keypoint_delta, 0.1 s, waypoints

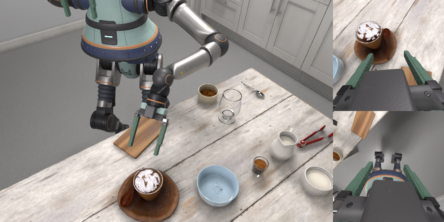R -278 372 802, 0 100 0, -98 0 19, 80. L -79 674 495, -28 70 -65, -92 -1 38, 80. Camera 787, -1 72 70, 100 1 0

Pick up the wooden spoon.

R500500500 L490527482538501484464500515
